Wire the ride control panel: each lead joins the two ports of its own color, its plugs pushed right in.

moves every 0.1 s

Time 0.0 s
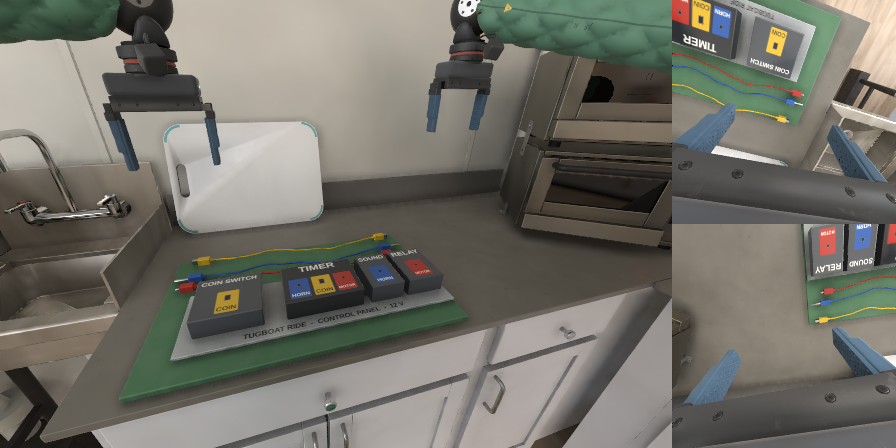C526 R567517405500600500406500466110e652497318 L434526357500600500406500466110e343492272

R499498498500500500460 L499499498500500500460
R497499497500505499460e496502508 L498500499500495501460
R494499496501513498460e495508514 L496502500500487502460
R489502495502524497460e494515520 L494505501500477503460
R485507494503534496460e492512520 L492510501500467505460
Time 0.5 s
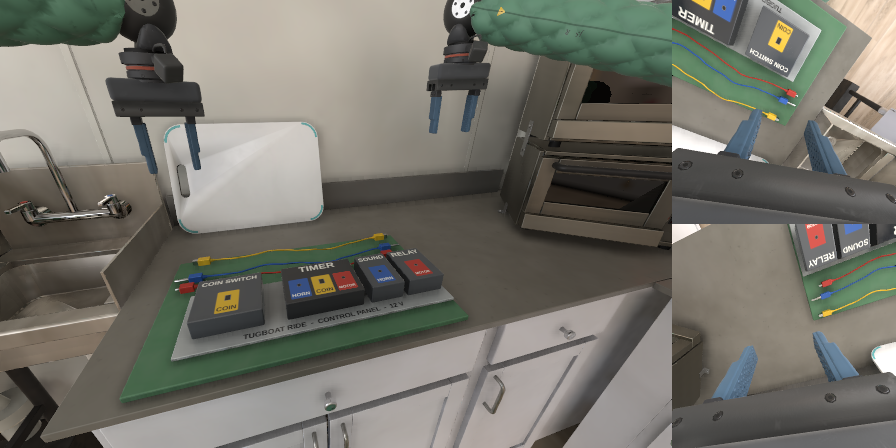C526 R564518404503600501401503490056e652500322 L433528357496600499417497445042e344490271

R483510493504540495460 L491513501501461506471
R482511491505543495479 L491515500501458507500e511486501
R483512491506542495500 L492514499502459507500e513486501
R484514492507542496500e487493509 L493514500503459507500e514486502
R485516493507542497500e488499513 L493515500505460507500e514486503
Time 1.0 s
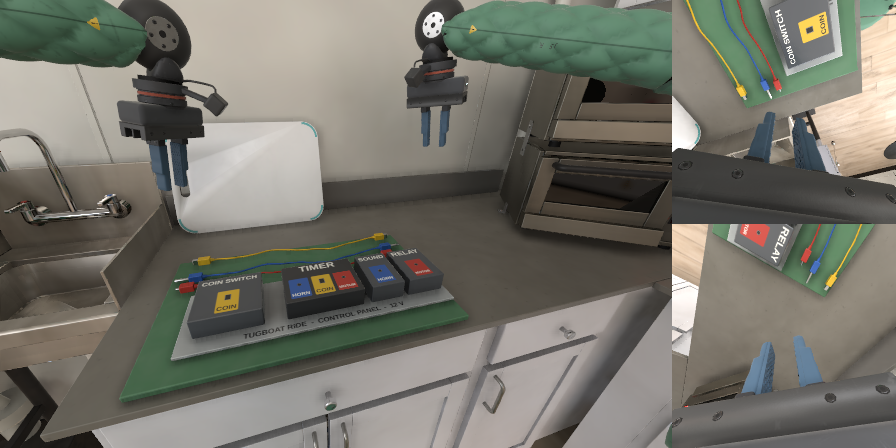C526 R556524401514599504418509556024e648497325 L429535358487599496470492405022e349482269

R485517494508542497500 L494516501505459508500e515485504
R485517494510542496500 L494516500506459509500e517485505
R486516493511542496500 L494516500507459509500e518486505
R487516493512541497500e486493509 L494515499508460508500e518486506
R487516493512540498500e488502515 L494515500509461509500e520485507
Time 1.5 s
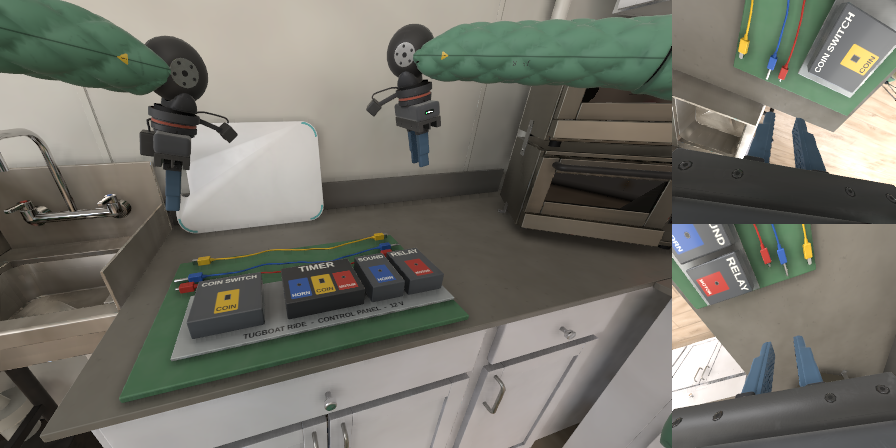C526 R548535398525596508488495599024e642493328 L426545359475597492550506413022e357473268

R488519494513541498500 L494516500510460509500e522485508
R488519495514541498500 L496516500510460510500e523485508
R488518494515541498500 L495515499511461510500e525485509
R488518494516540499500 L495515499512461510500e523489510
R489518494517539499500e485501515 L495515499513462510500e512501516
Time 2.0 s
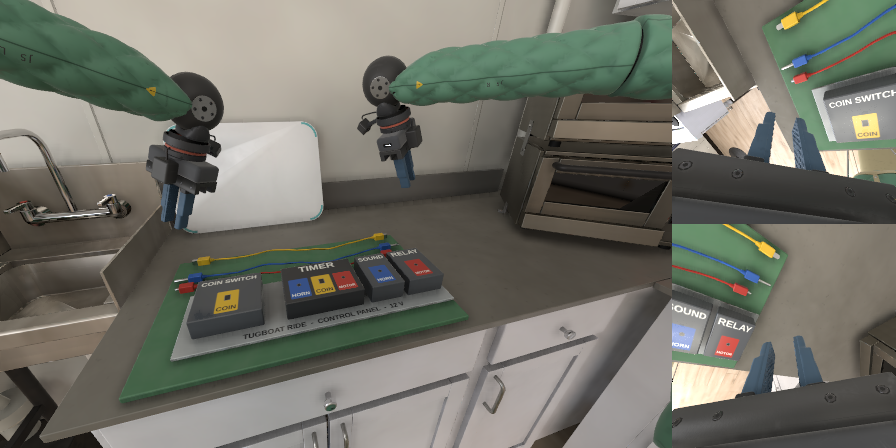C526 R543545396534593510550473582024e635488331 L424553360466593490588528463022e368464269

R489519495518540499500e485506519 L495516499514461511500e509505518
R490521496519539499500e482500516 L495516500515462511500e505510520
R491520496519539499500e479491511 L496516500516463511500e507508519
R491519495520538500500e478489510 L496516499516463511500e504511520
R492519495521537500500e477489510 L497515498517463511500e511505519
